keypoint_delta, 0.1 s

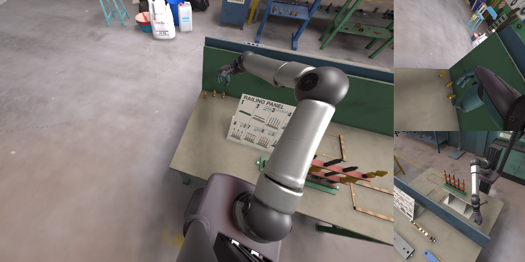R 153 615 647, 5 100 1, -55 2 84, 34, tips 15 22 124, 24 71 125, 6 71 126, -10 40 66, -21 39 59. Base. Head 25 62. Camera 834, 0 88 47, 100 0 0

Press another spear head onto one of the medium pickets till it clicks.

R460546535504499493501500502t500499500i500500500m500501500r500500500l500500499
